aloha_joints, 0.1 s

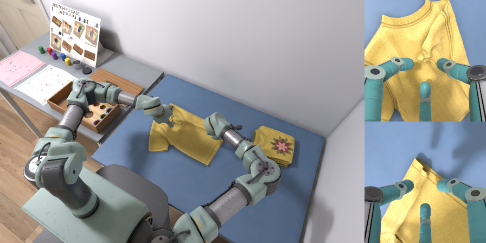R joints 93 30 -103 93 -139 78 49, 641 -149 68, 48 0 -88, -88 0 -48, 41, tips 0 -28 147, 25 14 147, -25 14 146. L joints 88 31 -96 106 -150 93 53, 585 118 71, 48 0 -88, 88 0 48, 41, tips 0 28 147, 25 -14 147, -25 -14 147. Torso joints 302. Base. Camera -24 -304 1016, 53 30 -79, 50 -86 1
[1.542, 0.535, -1.678, 1.851, -2.612, 1.623, 0.923, 0.29, 0.000, 0.028, 0.147, 0.025, -0.014, 0.147, -0.025, -0.014, 0.147, 1.618, 0.529, -1.802, 1.627, -2.418, 1.369, 0.855, 0.29, 0.000, -0.028, 0.147, 0.025, 0.014, 0.147, -0.025, 0.014, 0.146, 0.302, 0.000, 0.000, 0.000]

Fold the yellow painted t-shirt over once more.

[1.575, 0.539, -1.663, 1.869, -2.533, 1.669, 0.890, 0.29, 0.000, 0.028, 0.147, 0.024, -0.014, 0.147, -0.025, -0.014, 0.147, 1.653, 0.538, -1.797, 1.656, -2.347, 1.422, 0.816, 0.29, 0.000, -0.028, 0.147, 0.024, 0.014, 0.147, -0.025, 0.014, 0.146, 0.302, 0.000, 0.000, 0.000]
